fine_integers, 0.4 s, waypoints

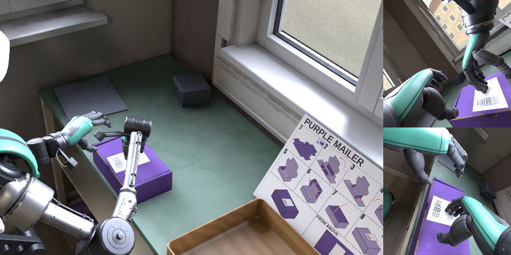R 476 -33 93, -3 -9 -100, 34 94 -10, 55, tips 15 11 124, 21 82 125, 4 81 125, -12 83 122, -27 85 110. L 431 70 142, 68 20 -71, -67 -22 -71, 70, tips 15 -4 124, 21 -89 125, 4 -89 125, -13 -89 121, -27 -90 109. Base. Camera -32 -1057 1141, 45 64 -62, 83 -55 5
47631,-3267,9327,-5421,-30720,1493,5478,1506,1136,12442,2062,8163,12512,404,8065,12477,-1218,8293,12167,-2709,8501,10950,43095,6993,14243,-19757,14416,-6114,7000,1535,-396,12402,2123,-8893,12540,385,-8898,12505,-1267,-8934,12124,-2742,-9017,10888,0,0,0

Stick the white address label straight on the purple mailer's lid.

47595,-3394,8835,-5360,-30655,1609,5718,1527,1164,12443,2064,8250,12526,396,8294,12568,-1220,8279,12166,-2704,8488,10953,47044,14926,16749,-19692,14441,-6105,6953,1540,-481,12400,2156,-8878,12536,379,-8920,12507,-1264,-8904,12124,-2766,-9170,10877,39,0,-2
